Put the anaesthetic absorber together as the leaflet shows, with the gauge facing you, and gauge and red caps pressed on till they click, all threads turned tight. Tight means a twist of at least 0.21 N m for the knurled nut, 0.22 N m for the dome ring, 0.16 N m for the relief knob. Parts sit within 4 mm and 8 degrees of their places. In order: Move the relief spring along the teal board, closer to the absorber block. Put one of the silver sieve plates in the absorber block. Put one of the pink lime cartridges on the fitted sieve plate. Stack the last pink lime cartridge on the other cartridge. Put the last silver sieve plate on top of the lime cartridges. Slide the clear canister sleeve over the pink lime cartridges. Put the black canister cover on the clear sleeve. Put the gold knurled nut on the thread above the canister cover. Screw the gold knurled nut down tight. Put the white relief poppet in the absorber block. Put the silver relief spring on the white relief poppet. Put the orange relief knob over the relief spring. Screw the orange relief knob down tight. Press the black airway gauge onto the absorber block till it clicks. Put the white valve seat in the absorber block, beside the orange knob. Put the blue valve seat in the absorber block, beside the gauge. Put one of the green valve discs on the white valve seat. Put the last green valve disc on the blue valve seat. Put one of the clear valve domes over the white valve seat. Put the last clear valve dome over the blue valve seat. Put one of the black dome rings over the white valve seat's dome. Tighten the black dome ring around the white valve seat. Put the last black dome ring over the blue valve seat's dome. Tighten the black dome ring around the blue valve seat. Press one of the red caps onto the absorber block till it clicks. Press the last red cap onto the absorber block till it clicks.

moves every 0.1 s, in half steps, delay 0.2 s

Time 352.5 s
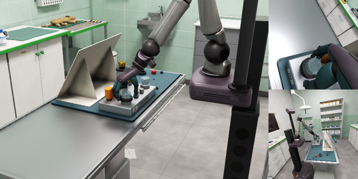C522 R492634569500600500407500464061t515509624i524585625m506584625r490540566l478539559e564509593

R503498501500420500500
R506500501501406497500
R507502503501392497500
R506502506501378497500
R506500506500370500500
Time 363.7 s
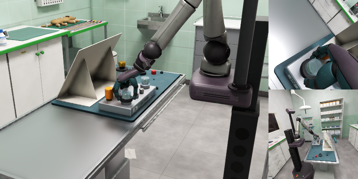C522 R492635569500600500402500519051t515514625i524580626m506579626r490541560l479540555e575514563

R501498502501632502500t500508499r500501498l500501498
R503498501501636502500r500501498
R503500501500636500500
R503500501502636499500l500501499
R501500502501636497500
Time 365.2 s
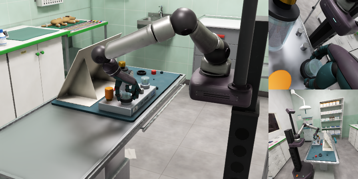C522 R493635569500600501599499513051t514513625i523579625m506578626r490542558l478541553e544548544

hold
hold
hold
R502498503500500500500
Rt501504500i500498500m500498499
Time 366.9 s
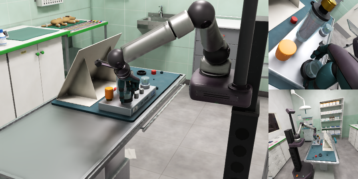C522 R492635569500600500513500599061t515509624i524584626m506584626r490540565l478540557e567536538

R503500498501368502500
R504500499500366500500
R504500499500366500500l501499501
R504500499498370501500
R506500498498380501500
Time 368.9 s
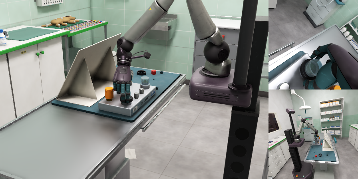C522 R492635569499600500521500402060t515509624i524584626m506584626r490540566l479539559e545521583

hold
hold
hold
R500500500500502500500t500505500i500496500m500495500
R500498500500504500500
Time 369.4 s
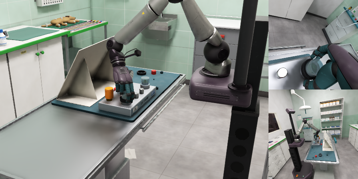C522 R493635569501600500535500406060t515509624i524584626m506584626r490540566l479539559e542523582

R501498502498508501500t500505500i500495500m500495500
R503498501498516501500t500504500i500495500m500499500
R503498501500552500500t501508500i499496500m500495499
R503498501500590500500t502524496i499489499m500487497r500500497l500501498
R503498501500620500500t504538489i498482496m500481494l500500497
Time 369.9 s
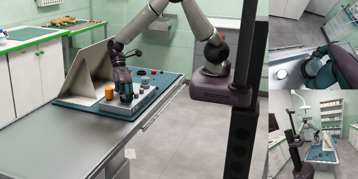C522 R492635569500600500524500403052t514513624i524580626m506580626r490540566l479539559e544522583

R503498501498632501500r500500497l501500497
R501498502498636501500t503534491i498483497r500500497l501500498
R501498502498634501500t502530493i498486498m499485496r500500497l501501498
R501498502500624500500t502525495i498489498m499488497r500500497l500500498
R502498503500614500500t501519497i499492499m500492498r500500497l500500498
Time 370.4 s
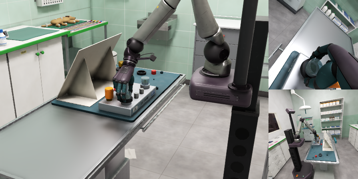C522 R492635569500600499431499428049t515514625i524578625m506577625r491540561l479540555e558513583

R502498503500606500500t500513498i499496499m500495499l500500498
R504500502500598500500t500510499i500497500m500497500r499501497l500501498
R504500502502594499500
R504498502502596499500t500514499i499495500m500494499l500501499
R504498502503606501500t500520497i499491499m500491498r500502499l500501499
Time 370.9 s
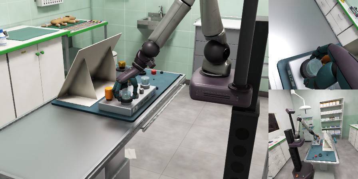C522 R492635569500600499401500487050t515513624i524579625m506578626r490541557l479540552e569511575

R501498502501618502500t500522497m500490498
R501498502502628503500t500521497i499490499e531562381
R501498502501634502500t500520497i498491499r500501499
R501500502503636501500t500518497i498492499m500492498
R501500502502636499500t500517497i499493499
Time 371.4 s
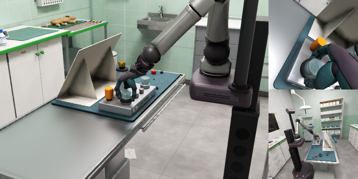C522 R492635569500600499432500574049t515514625i524578626m506578626r490543556l478541551e578521550

R503500501502636499500i499494499m500493498
R503500501502636499500
R501500502502636499500t501517498
R502500503502636499500t501518497i499493499
R502500503499636498500
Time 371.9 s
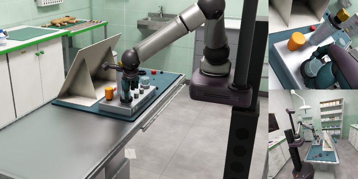C522 R492635569499600500515500599050t515514624i524578625m507578626r490543556l478541551e566535538

R502498503499630498500e408560510
R501498504499610498500t502519497m499492498
R502498503499588498500
R502498503499570498500
R502500503499556498500t506519498
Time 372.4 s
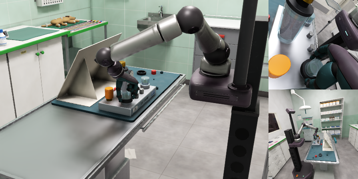C522 R492635569500600501585500552050t512514624i525578625m506578625r490543556l478541551e550546540

R502500503500548500500t508518498
R501500504500542500500
R502500506500538500500t511517498m500494499
R500500507500534500500t512515498m500495499
R500500507500524500500i498495499
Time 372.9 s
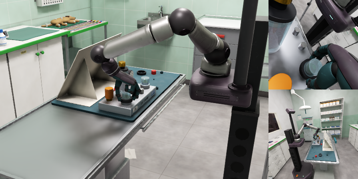C522 R493635568501600500598499520048t509515624i525578625m506577625r490543556l478541551e544547543

Rt512513499
Rm499495499
Rt512514499i498494500
Rt512515498m499494499
Rt511514499m500495500
Rt505506500i499497500m500498500
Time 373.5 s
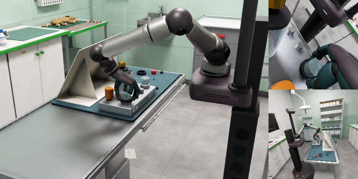C522 R493635568501600500599499510049t510515624i524578626m506578626r490543556l478541551e543548545

R503502508501500502500t500499500i500500499m500500499
Rt500497500i500503500m500502500
R502502506501496502500t501496500i500505500m500505500
R501500504501474502500t504496500i500506500m500507500r500499502l500499502
R501500502500442500500t506497501i500503500r500498506l500499503e525502476
R503498501500438500500t504499500m500502500r500499504
R503498501500458500500r500497504l501499505
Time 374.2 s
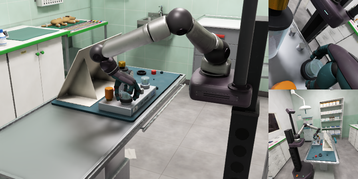C522 R492635569500600500598500518060t511509624i524584625m506584625r490542557l478541552e544547543

Rt501501500r500498504
Rl500500503
Rl500500502
Rr500501502
Rt501505500i500495500m501495500
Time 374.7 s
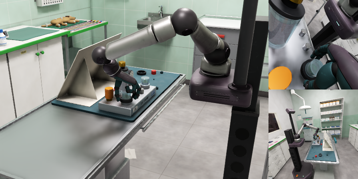C522 R492635569501600500591499541061t514509624i524584625m506585625r490539564l478540558e547547541

hold
Rt500505500i500495500m500495500
Rt500499500i500495500m500495500
Ri500495500m500499500
Rt501512499i499495499m500495499
Rt502530495i498489498m499488497r500500497l500500498
Rt504544487i498481496m499481494
R503498501500502500500t504544486i498479495m499480493r500500497l501500497
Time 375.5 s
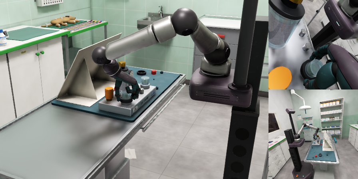C522 R492635569500600500591499541050t515514624i524578625m506578625r490540565l478540559e547547541

R503498501500512500500t504544485i498476495m500478493r500500497
R504498499500520500500i497476494r500500497l501501498
R504498499500526500500r500500497l500501498
R504500499500530500500t506544485r500500497l500500498
R504500499500530500500t508544485l500500498
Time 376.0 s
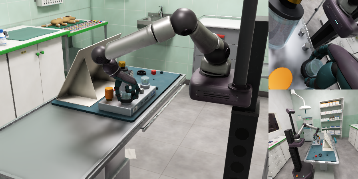C522 R492635569500600500595500532047t512515624i525577625m506578625r490540560l479540555e546547542

R505500497500532500500t510544485m499477493r500501498l500501498
R505500497500532500500
R504500495499530498500t513544485r499501499l500501498
hold
Rt515544484r500501499
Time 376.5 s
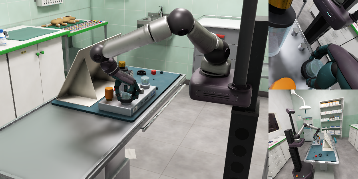C522 R492635569500600501599500512047t509515624i526576625m508578625r490541557l478541552e543548544

hold
hold
R503500498t514540488i496480495m498479493r500501499
Rt506519497i497491499m499490498
Rt499500500i500501500m500501500r500499500
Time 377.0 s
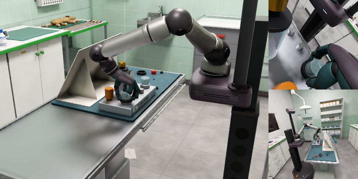C522 R492635569501600500600499509048t510515624i527576625m507578625r490542556l478542551e542548545

Rt500498500i500503500m500503500r500499501
Rt500496500i500504500m500504500
Rt502488499i499512500m500512500r500500503l500500502
Rt504490500i498512500m499509500r500499504l500499503
Rt504496500i498505500m499503500r500499507l501498506
Ri498499500
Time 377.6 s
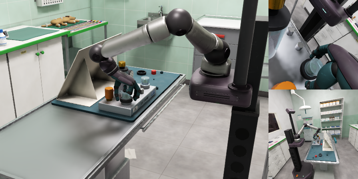C522 R492635568501600500600499508070t512504624i526589626m507589625r491541559l478541553e542548545

R503496501t502503500r499500504l500500503
R503484501501498502500l500500502
R505468504501496502500r500500502l500500502
R513446513500486500500
R526434528500476500500
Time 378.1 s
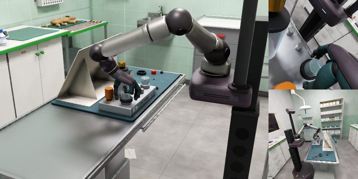C522 R492633569500600500600499508067t515506624i524588626m507588625r490540565l479540558e543547545

R541434552500464500500l500499501e550448503
R554446575500456500500e558444505
R561460596500452500500e557444510
R564474611500452500500
R562486622500452500500
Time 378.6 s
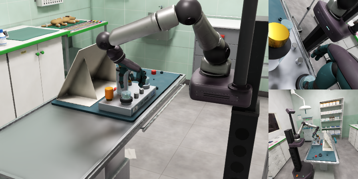C522 R500621580500600500595500533067t515506624i524588626m507588625r490540566l478539560e553536546

R559494629502450499500
R552500633502452499500
R547506637502452499500
R541510638503454501500
R536512642503454501500
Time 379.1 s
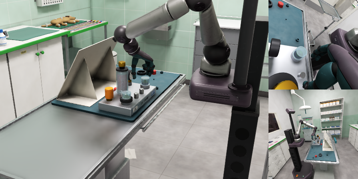C522 R512620606500600499578500563067t515506624i524588626m507588625r490540566l478539560e561525553

R529514642501454502500
R525516642500454500500
R520518643503454501500
R516520643503456501500
R511522644503456501500
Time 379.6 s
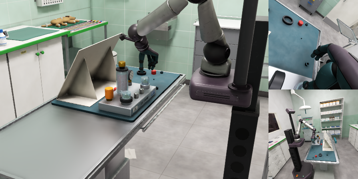C522 R517623635500600499553501585067t515506624i524588626m507588625r490540566l478539560e559520563

R506524643501456502500
R501526643501454502500
R498526643501454502500
R493528641501454502500
R488530642501456502500
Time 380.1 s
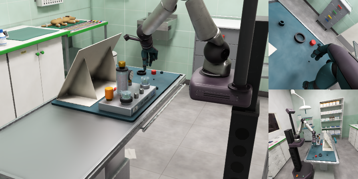C522 R518629665501600499523501597067t515506624i524588626m507588625r490540566l478539560e548520579

R482534639502454503500
R478536634502454503500
R478540615502458503500
R482538593501464502500
R488528558501476502500
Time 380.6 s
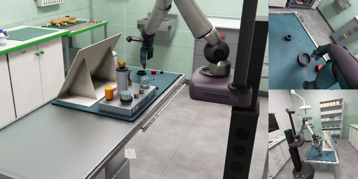C522 R513637694501600499487501599067t515506624i524588626m507588625r490540566l478539560e542521608

R494514530
hold
R501500502501498502500
hold
hold
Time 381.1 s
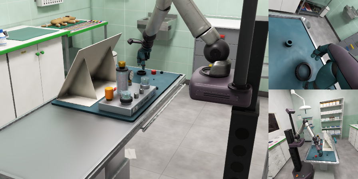C522 R512640700501600500479500598067t515506624i524588626m507588625r490540566l478539560e543523618

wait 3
R500500500
hold
hold
R502500499
hold
hold
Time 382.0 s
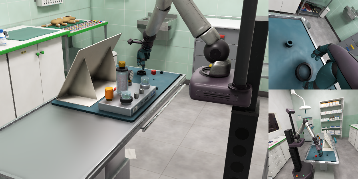C522 R512640700500600500479500598067t515506624i524588626m507588625r490540566l478539560e543523618

R502514499
R502528496
R502536496
R502534496
R502530499
R502526499
R503518501
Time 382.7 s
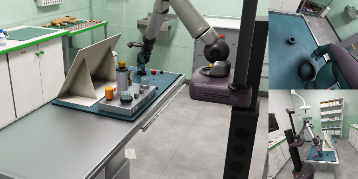C522 R512646699500600500479500598067t515506624i524588626m507588625r490540566l478539560e538527619

hold
hold
hold
hold
R500500500t500506501i500490500m500495500
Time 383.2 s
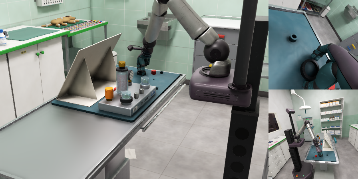C522 R512649699500600500479500598067t515506624i524588626m507588625r490540566l478539560e537528620

hold
Rt500505500i500496500m500495500
R502500499t500503500i500498500m500495500
Rt500498500i500499500m500498500
Rt501514499i499491499m500493499r500500499l501501499
Rt502530494i498484497m499487496r500500497l501500497
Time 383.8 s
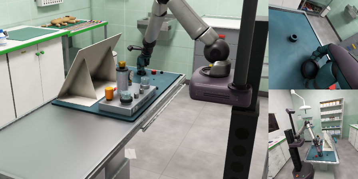C522 R512649699500600500479500598054t515511625i524579626m507580625r490540566l478539560e537529620

Rt503538490i498480496m499483495l501500497
R502492499t502528494i498485497m500488497r500500497l501500497
R503482498t501525495i499485498r500500497l501500497
R506472484500494500500t501518497i499488498m500491498r500500497
R510468460500488500500t501513498i499490499m500493499r500500497l500500498
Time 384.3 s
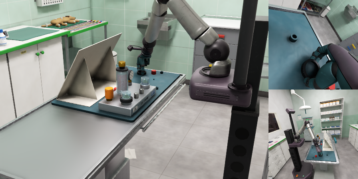C522 R512647699500600500479500598049t515514625i524577625m507578625r491540561l480539555e537528619

R511466430500482500500t501510498i499492499m500495499r500500497l500500498
R512462406500478500500t501508499i499494499m500497499
R511458390500476500500t501507500i499495500m500498500r499501498l500501499
R511454382500476500500t501508500
R508452377500476500500t501512499i499493499m500496499
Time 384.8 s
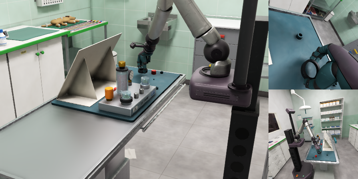C522 R514640682500600500466500594051t515512624i524577626m506579625r490540558l479540553e545519609

R505452377500476500500m500495499r500501499l500501499
R503452378500476500500t501511499
R503452378497476499500m500496500r500501499l500501499
R502454379497478499500i500494499r500501499e605468433
R502458384497480499500e606474447
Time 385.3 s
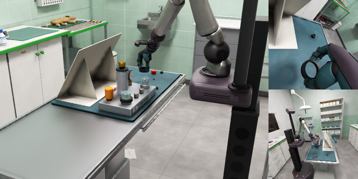C522 R514629657500600501450499586050t515512624i524577625m506578625r490542557l478541551e561511589

R503462388500482500500t501510499r500501499e606478464
R502466391500484500500t501509499m500497499e604480484
R500470392500484500500e602480509
R502476391499484498500i499495499e595482535
R503484388499486498500t501510499e581482564
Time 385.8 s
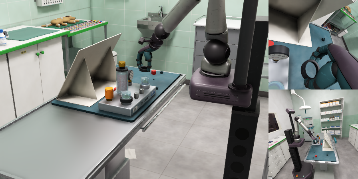C522 R514622635500600501440499580050t515512624i524576625m507578625r490543556l478541551e583506581

R504500404497488499500t501511499i499494499m500496499e545490542
R505518427498490501500t501512499e507500496
R503522457e489506469
R503516479500496500500
hold
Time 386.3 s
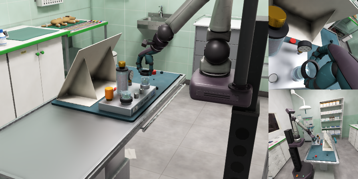C522 R515623617500600500434500575050t515513624i524577625m507578625r490543556l478541551e592505585

hold
hold
hold
R499504503
R495510503497500499500
